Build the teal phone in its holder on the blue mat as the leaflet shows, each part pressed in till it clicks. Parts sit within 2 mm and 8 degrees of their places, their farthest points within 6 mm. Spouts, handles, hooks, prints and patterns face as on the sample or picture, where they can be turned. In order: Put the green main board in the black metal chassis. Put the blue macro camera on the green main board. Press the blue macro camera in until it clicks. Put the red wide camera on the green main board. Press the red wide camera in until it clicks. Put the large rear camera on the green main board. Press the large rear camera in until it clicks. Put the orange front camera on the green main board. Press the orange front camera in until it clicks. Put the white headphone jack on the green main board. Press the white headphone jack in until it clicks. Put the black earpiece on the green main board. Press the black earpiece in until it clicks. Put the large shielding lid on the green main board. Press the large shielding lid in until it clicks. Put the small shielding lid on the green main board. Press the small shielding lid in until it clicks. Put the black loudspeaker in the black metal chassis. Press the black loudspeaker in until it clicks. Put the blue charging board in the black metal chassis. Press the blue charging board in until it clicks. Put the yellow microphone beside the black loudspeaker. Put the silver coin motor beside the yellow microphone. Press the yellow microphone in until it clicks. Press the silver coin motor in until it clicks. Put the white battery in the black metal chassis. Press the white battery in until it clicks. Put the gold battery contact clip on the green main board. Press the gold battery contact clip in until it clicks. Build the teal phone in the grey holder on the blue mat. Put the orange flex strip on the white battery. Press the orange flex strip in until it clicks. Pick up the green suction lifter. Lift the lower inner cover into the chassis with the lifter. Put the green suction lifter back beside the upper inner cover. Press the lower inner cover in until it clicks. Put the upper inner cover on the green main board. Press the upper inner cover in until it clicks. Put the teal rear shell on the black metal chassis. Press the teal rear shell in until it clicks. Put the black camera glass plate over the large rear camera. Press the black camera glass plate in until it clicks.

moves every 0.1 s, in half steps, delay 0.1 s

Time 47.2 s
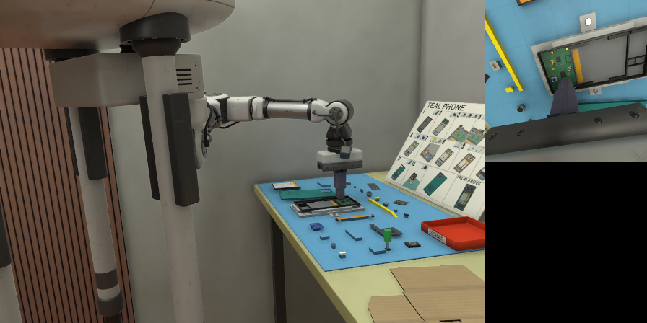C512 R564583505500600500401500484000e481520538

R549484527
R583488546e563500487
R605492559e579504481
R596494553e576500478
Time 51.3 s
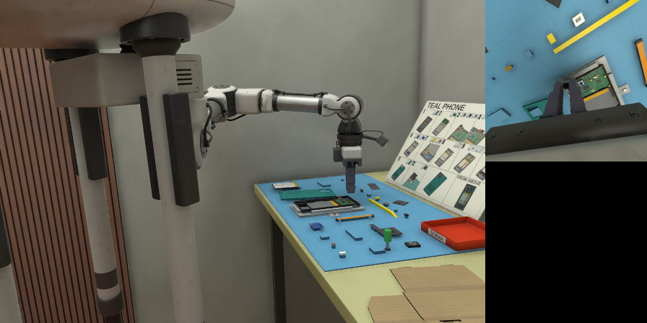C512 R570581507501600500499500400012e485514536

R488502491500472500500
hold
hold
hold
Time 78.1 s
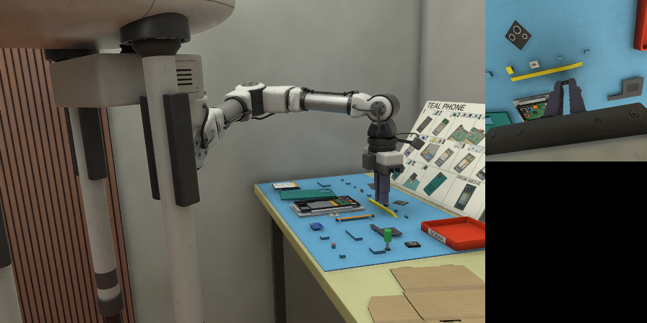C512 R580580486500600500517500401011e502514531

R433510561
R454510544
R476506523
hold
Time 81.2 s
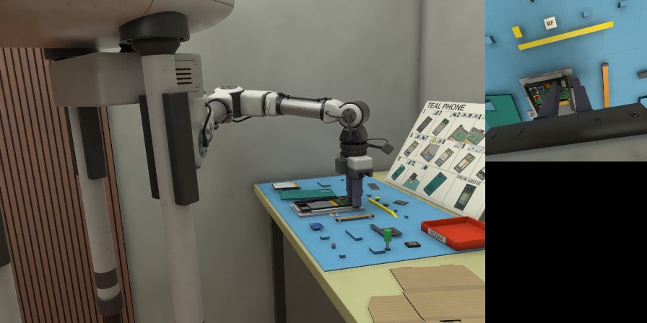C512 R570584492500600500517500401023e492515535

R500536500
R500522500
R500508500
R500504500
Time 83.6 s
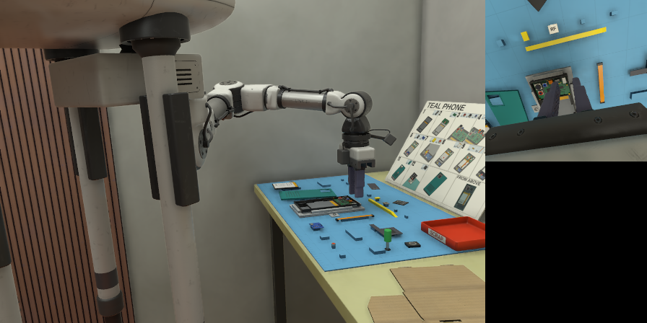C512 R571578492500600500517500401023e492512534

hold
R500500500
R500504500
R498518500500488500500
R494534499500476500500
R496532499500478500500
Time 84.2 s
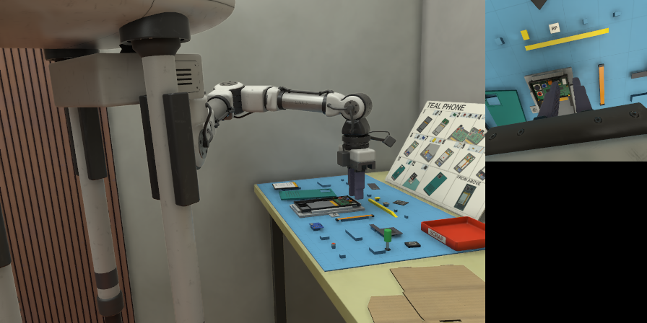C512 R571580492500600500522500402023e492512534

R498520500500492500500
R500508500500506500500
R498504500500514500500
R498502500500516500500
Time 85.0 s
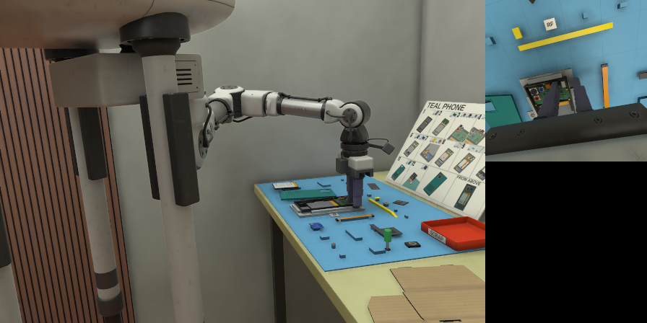C512 R570584492500600500516500401023e492515535

R500516500
R500528500
R500534500
R500532500
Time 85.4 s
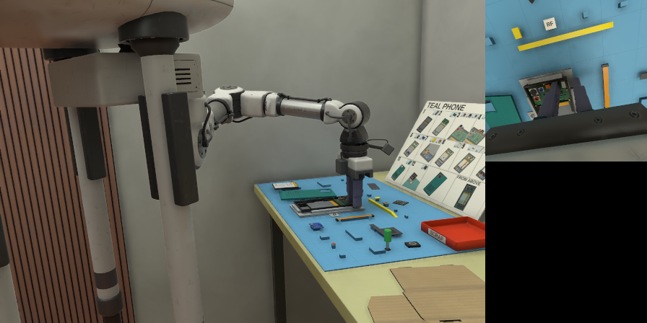C512 R570584492501600501517501401023e492516535

R500518500e500502500
R500504500
R500502500
R500502500
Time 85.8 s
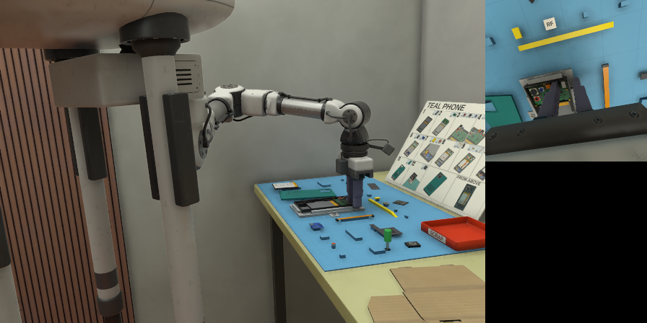C512 R570584492500600501516501401023e492515534

hold
hold
hold
R500492500
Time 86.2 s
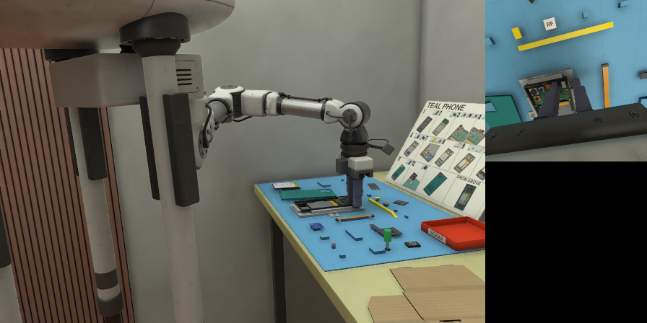C512 R570584492500600500516500401023e492515535

R497484503500498500500
R490480522500486500500
R480482547500470500500
R467484582500450498500e433486512
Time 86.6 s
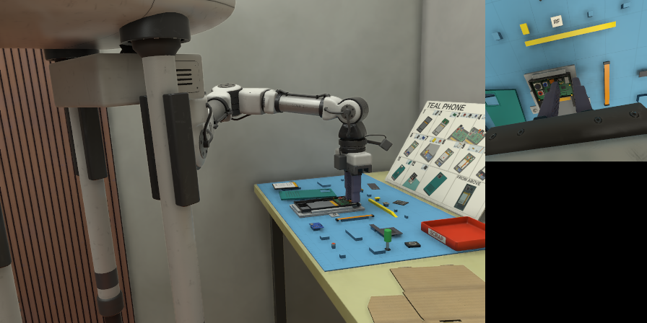C512 R569581494500600500523500403023e490514535

R454486608500436498500e410482512
R447488621500428498500e409484508
R447492621500426498500e417490504
R449496621500426498500e426492500
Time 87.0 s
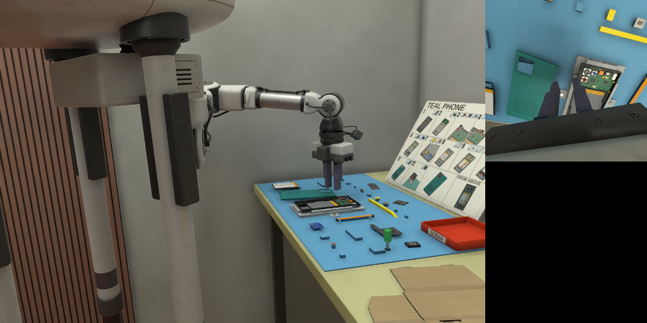C512 R558578519501600501568500426023e470511537

R448498623502426499500e435494498
R448502623502426500500e443494496
R446506623502426500500e453500497
R448512623502426500500e462504497
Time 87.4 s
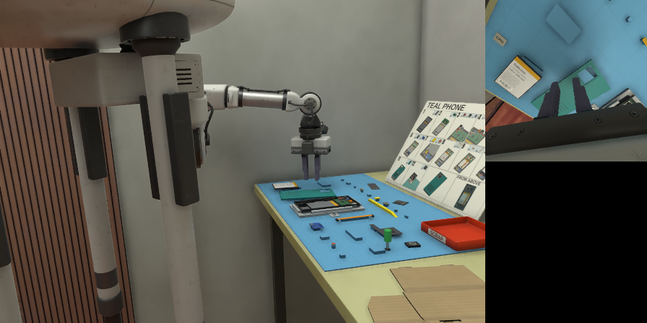C512 R548578544501600502596500471023e458510537

R450514617502430499500e469508498
R461514591502444499500e482506499
R472512561502460500500
R488510532502478500500
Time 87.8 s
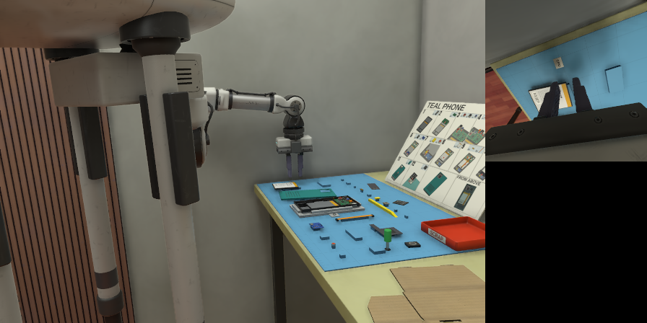C512 R539581563500600503599500511023e454511537

R494506517
hold
R500500502
R502500500500500500500
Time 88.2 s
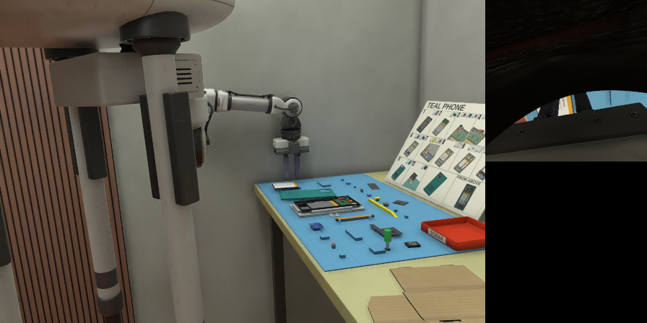C512 R538582565500600503599500515023e453512537

hold
R500502500
R500514500500502500500
R500524502500504500500
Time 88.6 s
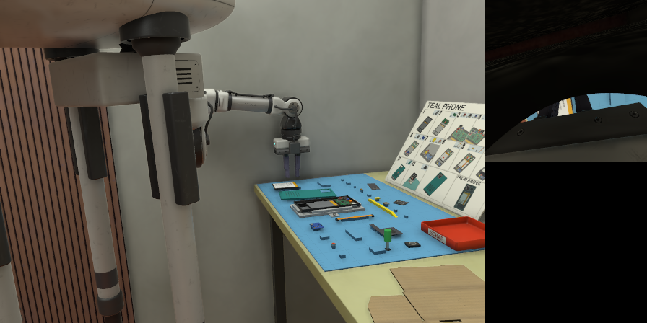C512 R539582565500600503599500515023e454512537

R501528502
R501522502500502500500
R502516500
R500510500
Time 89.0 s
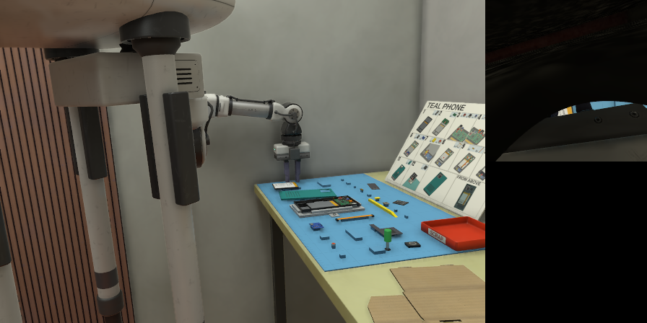C512 R539588566500600503599500513023e454515537

hold
hold
R500502500500500500488
hold
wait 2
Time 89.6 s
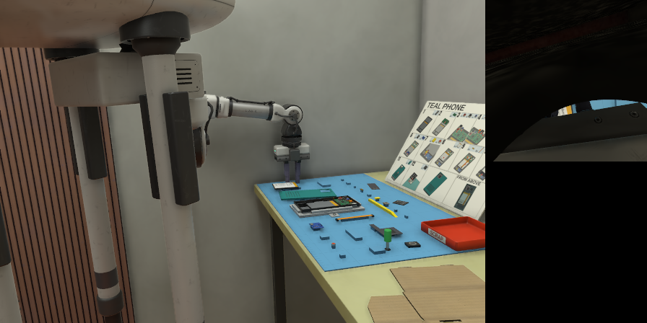C512 R539588566500600503599500513021e454516537

hold
hold
R500502500500500500496
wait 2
R502480500e501482496
R503462497
R509456480
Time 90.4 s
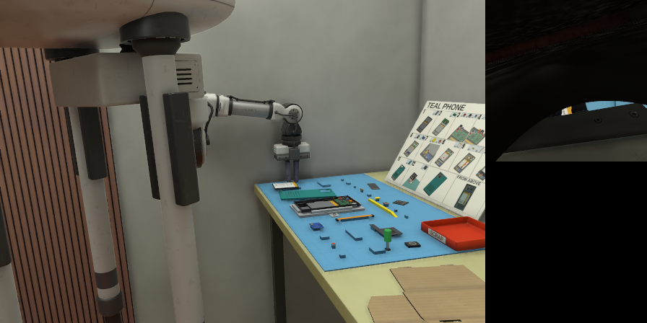C512 R539584566500600503599500513014e454513537

R515470456
R529480427
R539486403e521478497
R545490388500498500500e532476498
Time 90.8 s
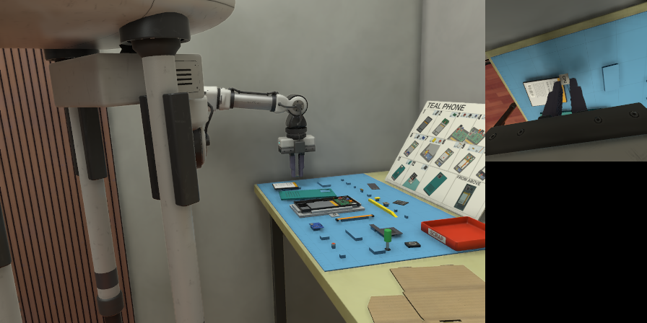C512 R543580555500600503599500513014e455510536

R545492388e537480499
R545496388e546484499
R543500387498498500500e552488499
R543504387e556492498
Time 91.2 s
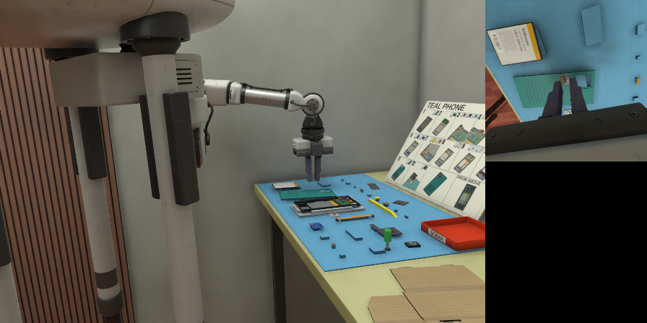C512 R553578529499600504599500515014e465505536

R545504388500498500500e565492496
R545508388500498500500e574496494
R544512391e574498492
R535514412e564502491
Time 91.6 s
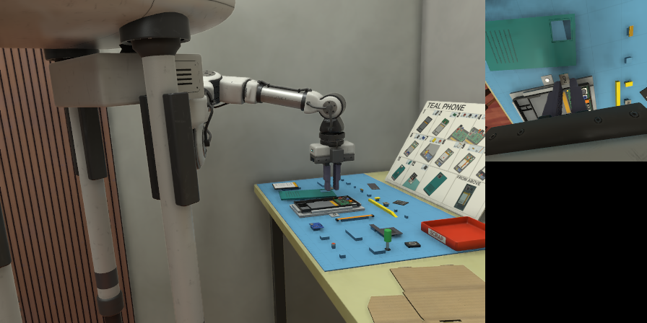C512 R562580506499600504599500516014e480504535

R524514438e547504493
R512508468e523506498
Re506502500
hold
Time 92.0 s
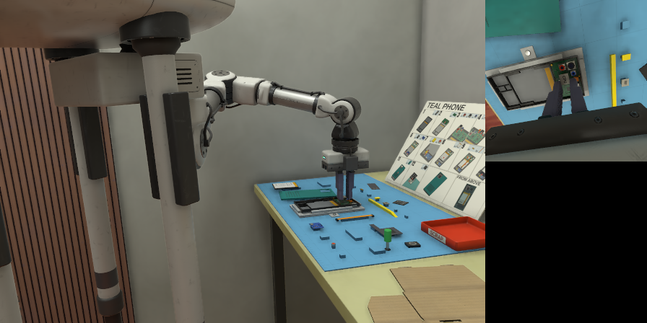C512 R566582498499600504599500516014e486505533

hold
R500506500500498500500
R500512500
R500512500
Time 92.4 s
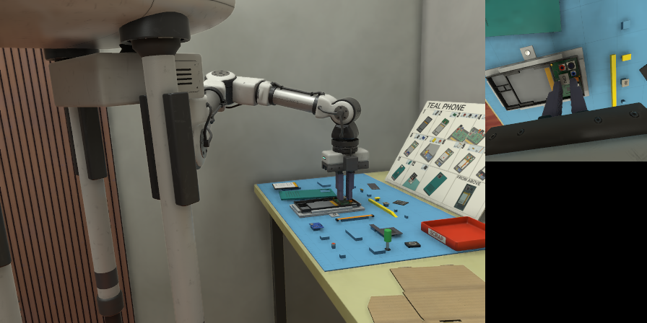C512 R565583498499600504599500517014e486505534

R500506500500500500510
R500502500500500500505
hold
hold
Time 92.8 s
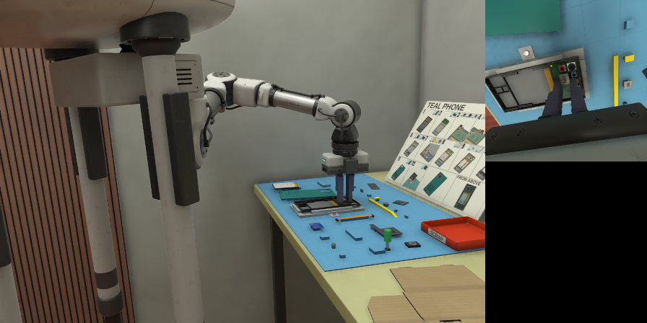C512 R565584498499600504599500517016e487505534

R501500502500500500477
R500498500
R500496502
R496494507498500500500
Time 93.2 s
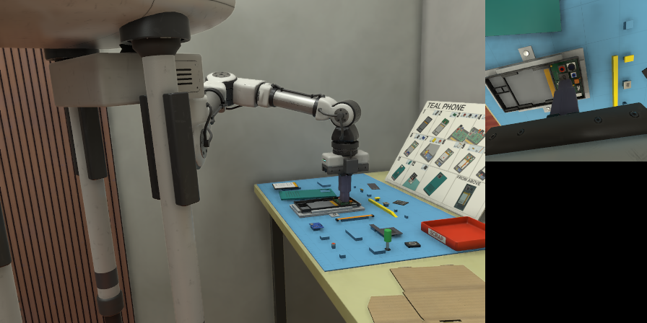C512 R565583498499600504599500517000e486505534

R495496513496500499500
R493498513494500499500
R496502509
R499506504
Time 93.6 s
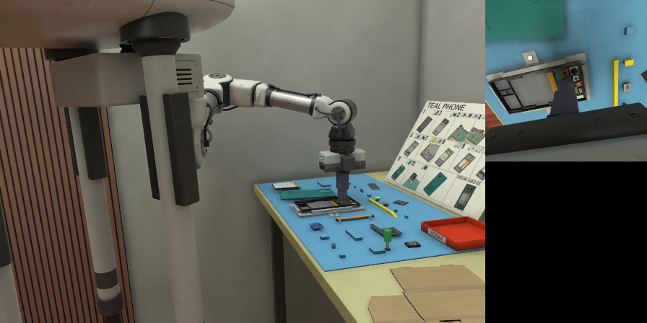C512 R564583500500600501599500517000e483507535

R500512500
R500510500498500500500
hold
hold
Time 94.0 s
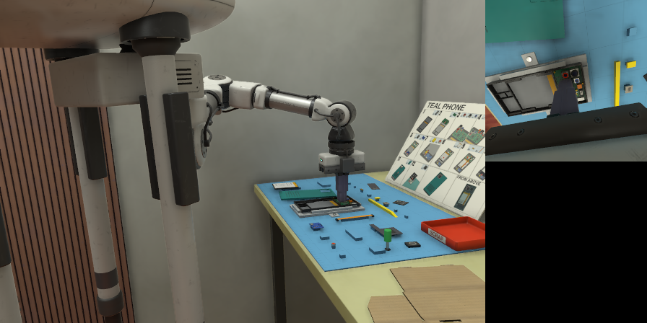C512 R564584501500600500599500517000e483508535

hold
R500516500
R500528500
R500534500e506508501
Re508510500
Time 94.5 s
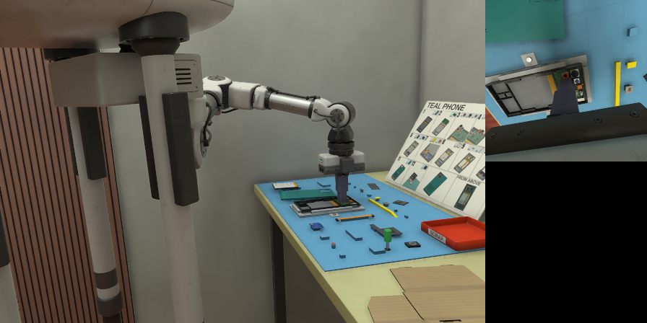C512 R564584501501600500599499517000e483508535

R500520500
R500506500
R500504500
R500502500
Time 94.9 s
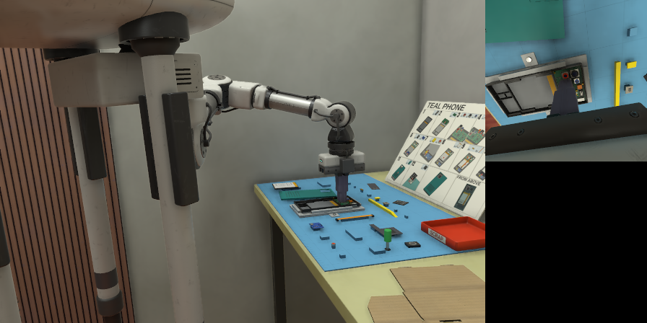C512 R564584501500600500599500517000e483508535

hold
hold
R500492500
R502482499500502500521
R517478496
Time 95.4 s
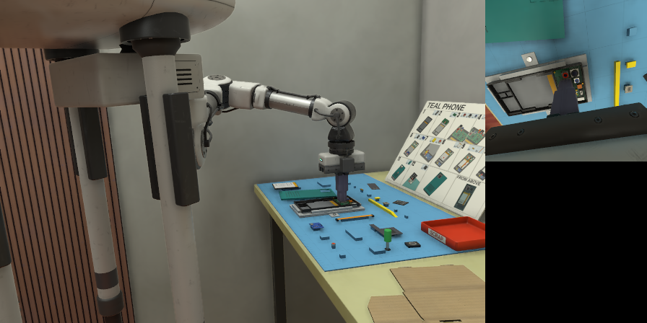C512 R564583501500600500599500517000e483507535

R537484493500500500500e533488490
R563490489
R582494486
R593500484
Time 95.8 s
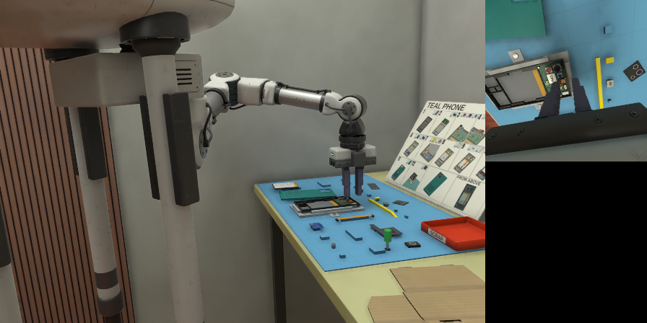C512 R576580498500600500599500517021e494507532

R593502484
R576502486
R552500490e545500478
R526500496e524498487
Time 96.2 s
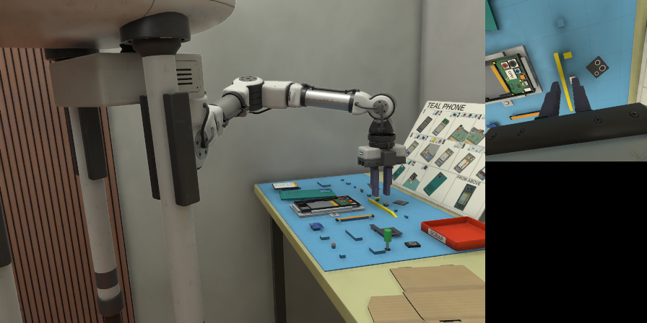C512 R590580496500600500599501517021e506510528

hold
R502500500
hold
R500500500500502500500
R500500500500516500500
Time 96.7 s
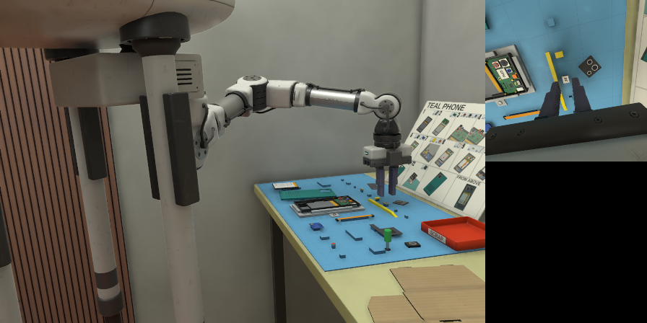C512 R592580496500600500599500517021e509509526

R500500500500534500503
R500500500500558500500
R498500500500578500500e501512502
R500500500502588500500
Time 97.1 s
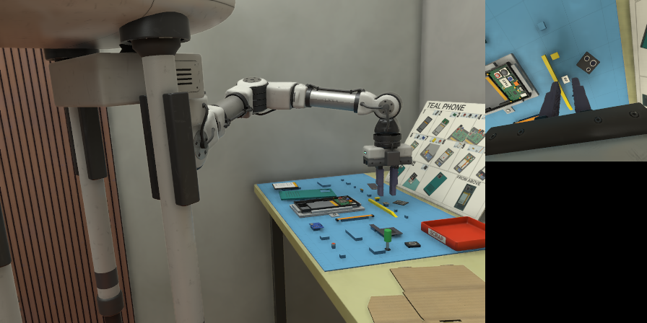C512 R592580496500600500599500487021e509512527

R500500500502590500500e500508502
R500502500500592500500
R498500500500592500500e499512504
R500500500500590500500
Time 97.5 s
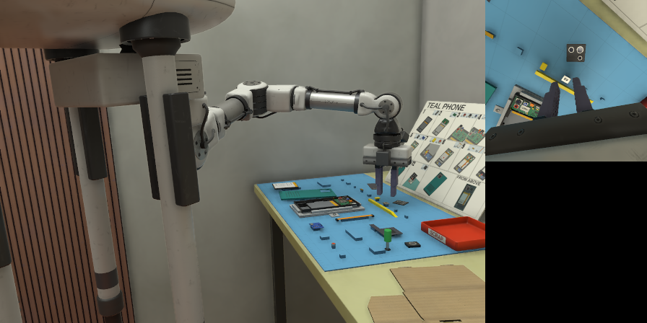C512 R592580496500600500572500430024e508514528

R500500500500588500500e502508500
R500502500500572500500
R500500500502552500500
R500500500500528500500
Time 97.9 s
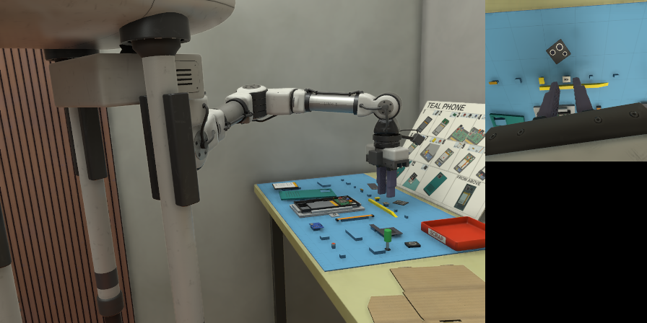C512 R592580496500600500524500403024e508516528

hold
R500500500
hold
hold
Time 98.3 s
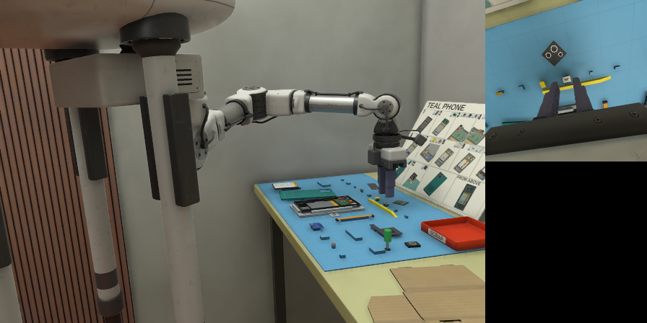C512 R592580496500600500516500401024e508517528

hold
R500512500
R500522500
R500526500
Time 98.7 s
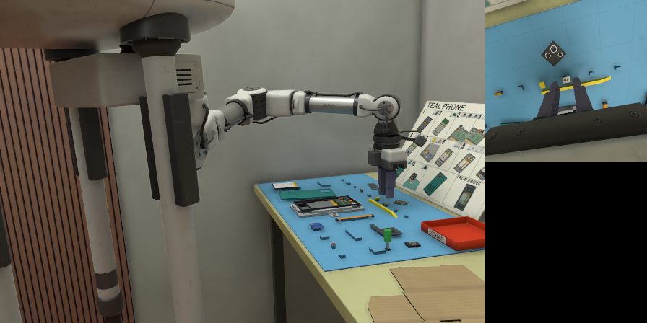C512 R592582496500600500517500401024e508517528

R500522500
R500516500
R500510500
hold
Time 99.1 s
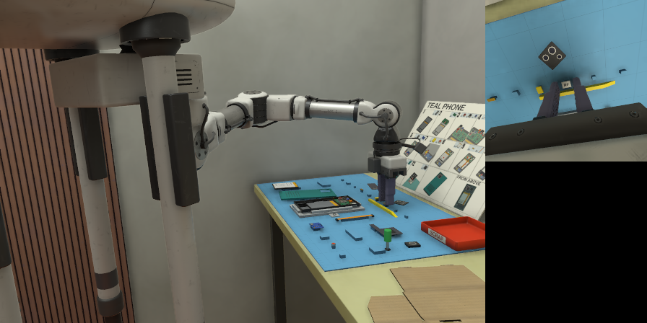C512 R592586496500600500517500401024e509520529

R500502500
R500500500502500500487
hold
R500500500500500500500
R500500500
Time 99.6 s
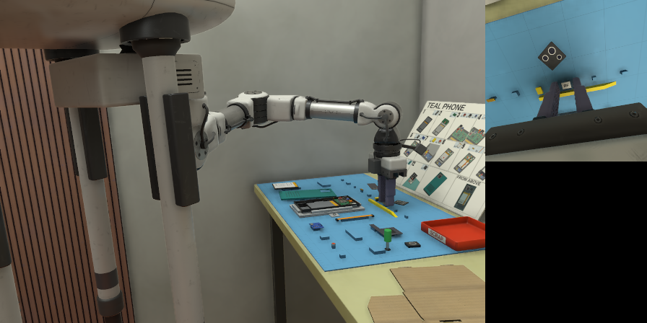C512 R592586496500600500517500401017e509520528

hold
hold
R500500500500500500496
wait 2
R500482500e500486498
R496468499e496478499
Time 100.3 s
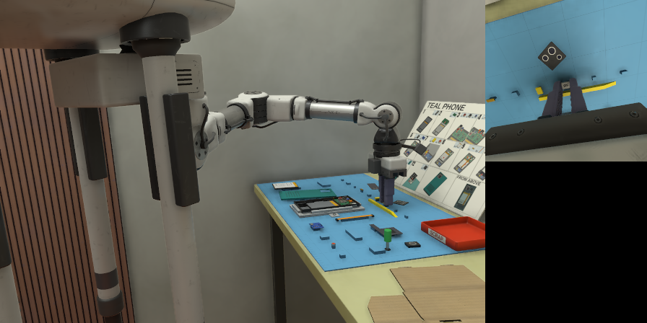C512 R592586496500600500517500401014e509520529

R476466498e478474507
R447482497
R412492498
R389498497
